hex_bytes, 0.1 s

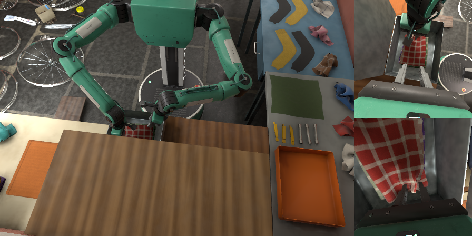R -310 1238 536, -2 99 -15, -14 -15 -98, 31. L -137 1073 547, -45 89 -2, 13 9 99, 34. Base. Camera 1277, -1 88 47, 100 1 0

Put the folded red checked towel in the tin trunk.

7FA7FD802800800800CCD800800800800800800B1B800800800
